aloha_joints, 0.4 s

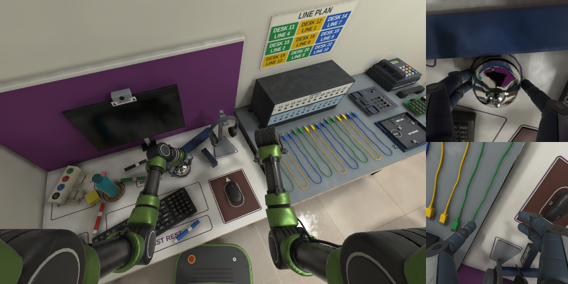R joints -4 5 98 -26 -72 -139, 552 -236 885, 0 -1 -100, -81 59 -1, 72, tips 0 -45 145, 12 44 147, -12 44 147. L joints 0 6 77 36 -63 114, 537 162 770, 0 0 -100, 58 -82 0, 82, tips 0 50 145, 12 -49 146, -12 -49 146. Torso joints 697. Base. Head 0 57. Camera 104 0 1689, 54 0 -84, 0 -100 0
[-0.003, 0.109, 1.350, 0.629, -1.097, 1.995, 0.65, 0.000, 0.050, 0.145, 0.012, -0.049, 0.146, -0.012, -0.049, 0.146, -0.069, 0.088, 1.710, -0.459, -1.257, -2.419, 0.57, 0.000, -0.045, 0.145, 0.012, 0.044, 0.147, -0.012, 0.044, 0.147, 0.697, 0.000, 0.000, 0.000, 0.000, 0.996]

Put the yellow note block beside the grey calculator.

[-0.003, 0.087, 1.564, 0.584, -1.255, 2.114, 0.75, 0.000, 0.057, 0.145, 0.012, -0.055, 0.146, -0.012, -0.056, 0.146, -0.069, 0.088, 1.710, -0.459, -1.256, -2.419, 0.58, 0.000, -0.046, 0.145, 0.012, 0.045, 0.147, -0.012, 0.044, 0.147, 0.697, 0.000, 0.000, 0.000, 0.001, 0.996]
